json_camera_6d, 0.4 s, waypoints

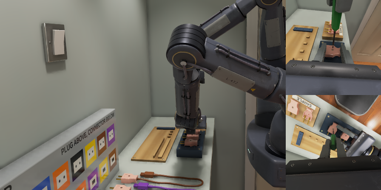R 201 22 1196, 5 98 18, 32 16 -93, 15. L 203 122 1200, 25 22 94, 97 0 -25, 36. Base. Camera 417, -5 -98 -18
{"right": {"position": [0.201, 0.022, 1.196], "rotation": [0.946, -0.103, 0.308, 0.321, 0.156, -0.934], "gripper": 0.015}, "left": {"position": [0.203, 0.122, 1.200], "rotation": [0.053, -0.976, 0.211, 0.967, -0.003, -0.253], "gripper": 0.036}, "base": [0.000, 0.000, 0.000]}

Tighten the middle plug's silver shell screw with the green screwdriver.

{"right": {"position": [0.199, 0.019, 1.189], "rotation": [0.353, -0.186, 0.917, 0.934, 0.018, -0.356], "gripper": 0.000}, "left": {"position": [0.191, 0.130, 1.154], "rotation": [0.053, -0.976, 0.212, 0.967, -0.003, -0.254], "gripper": 0.036}, "base": [0.000, 0.000, 0.000]}
